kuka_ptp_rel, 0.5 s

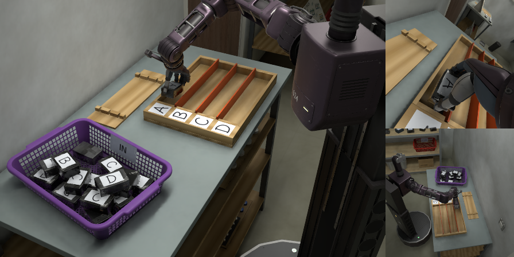R joints 112 77 -143 100 70 -81 163, 360 -485 82, 21 2 -98, -64 -75 -15, 79, tips 12 -8 104, 18 84 106, 3 83 105, -10 84 102, -23 90 84. Torso joints 728. Base. Camera 606 836 924, -19 -77 -61, -97 23 1

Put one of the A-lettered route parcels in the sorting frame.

PTP_REL {A1 -5.17, A2 -1.71, A3 1.58, A4 -2.09, A5 -0.19, A6 3.27, A7 1.19}
GRIP(63.7)
SET_thumb({thumb_x 1.1, thumb_y -0.1, thumb_z 0.8})
